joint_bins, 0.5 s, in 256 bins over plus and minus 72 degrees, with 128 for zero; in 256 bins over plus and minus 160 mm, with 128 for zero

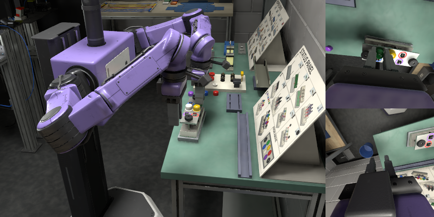R joints 105 63 104 113 -14 -146 -71, 422 -259 182, 0 0 -100, -6 100 0, 28. L joints 108 25 87 103 -37 -111 -62, 430 21 100, 0 0 -100, 7 -100 0, 23. Torso joints 656. Camera 662 -1039 672, -29 82 -49, 95 31 -4

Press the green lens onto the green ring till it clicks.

128 128 128 128 128 128 128 76 127 128 128 129 127 129 128 32 128
